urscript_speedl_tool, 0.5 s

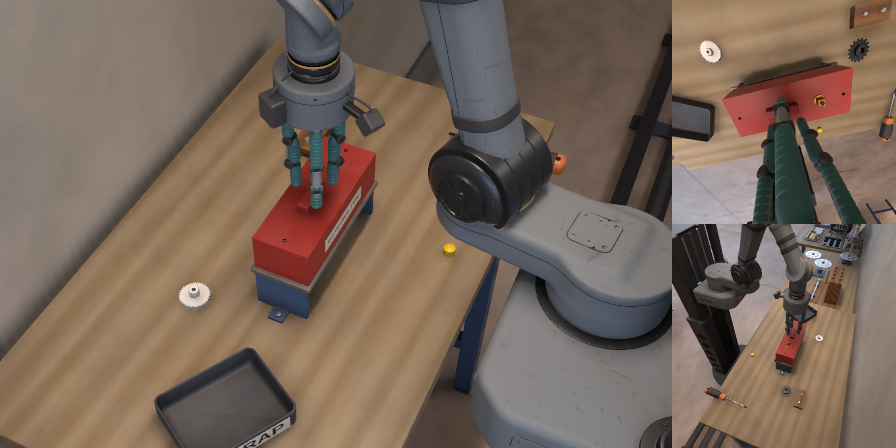R -25 889 880, -1 100 0, -8 0 100, 42. Base. Camera 1059, 0 74 67, 100 0 0

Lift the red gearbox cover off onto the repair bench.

speedl(in_tool([0.003, -0.001, 0.032, 0.00, 0.00, 0.00]), a=5)
rq_move(172)
set_base([0.000, 0.000, 0.000])
